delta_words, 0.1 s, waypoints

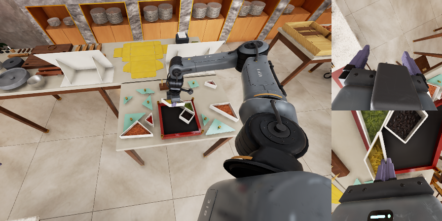R 51 670 461, 0 100 1, 12 1 -99, 3. L -647 490 28, -44 87 24, 48 0 88, 94. Base. Head -61 58. Camera 774, 0 85 52, 100 0 0

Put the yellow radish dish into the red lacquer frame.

R down 12 near 4 tipaway 0 close 3 L up 1 tipnear 1 B500500500 E503500
